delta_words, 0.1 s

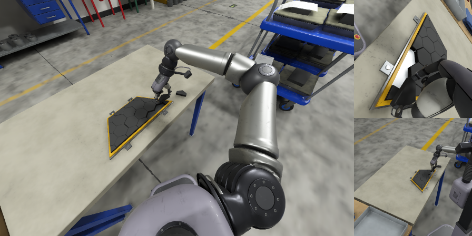R -63 419 378, 11 99 9, -80 14 -59, 34, tips 12 8 104, 13 70 105, 5 38 52, -9 36 46. Base. Head -21 58. Camera 474, 0 85 53, 100 0 0

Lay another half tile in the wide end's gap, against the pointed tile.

R left 22 down 4 near 33 ccw 14 tipright 1 close 15t501514499i501487499m500500500r500500500 B500500500 E500500
